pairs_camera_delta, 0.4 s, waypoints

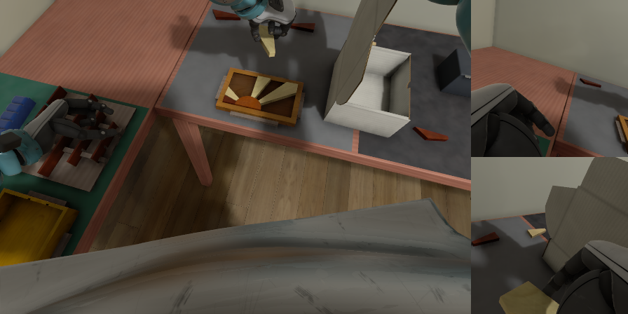R 76 -285 531, -5 8 100, 99 -15 6, 18, tips 15 22 125, 15 67 126, 7 44 67. L -276 -78 492, 77 -1 63, 32 86 -39, 25, tips 15 -18 125, 15 -74 125, 7 -44 74. Base. Head -9 66. Camera 537, 0 -41 -91

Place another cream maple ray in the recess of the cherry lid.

R: position x=-47 y=+43 z=+79 rotation rx=+0.8 ry=-0.6 rz=-0.6 grip=-15 thumb thumb_x=+0 thumb_y=+5 thumb_z=-1 index index_x=+1 index_y=-5 index_z=-1 middle middle_x=+0 middle_y=+0 middle_z=+0 | L: position x=+0 y=+0 z=+0 grip=-1 thumb thumb_x=+0 thumb_y=+0 thumb_z=+0 index index_x=+0 index_y=+0 index_z=+0 middle middle_x=+0 middle_y=+0 middle_z=-1 | base forward=+0 left=+0 turn_left=+0.0
